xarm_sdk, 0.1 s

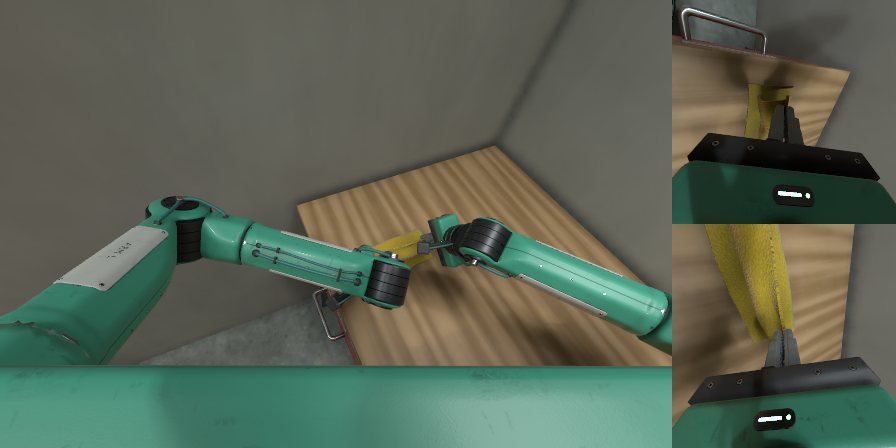R 533 -233 871, 54 23 -81, 75 32 58, 3. L 450 -43 873, 54 22 -82, 75 33 58, 3. Base. Head 0 54. Camera 127 -2 1511, 58 0 -82, 0 -100 0
right.set_servo_cartesian([533.1, -232.9, 871.1, 144.3, 0.1, 112.9])
right.set_gripper_position(23)
left.set_servo_cartesian([449.8, -43.3, 873.1, 144.6, 0.9, 113.3])
left.set_gripper_position(23)
base.move(0.0, 0.0, 0.0)
head.move(0.1, 54.5)

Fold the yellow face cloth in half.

right.set_servo_cartesian([555.1, -223.6, 891.1, 148.3, 0.0, 112.7])
right.set_gripper_position(0)
left.set_servo_cartesian([471.4, -34.5, 893.3, 148.2, 0.9, 113.3])
left.set_gripper_position(16)
base.move(0.0, 0.1, 0.0)
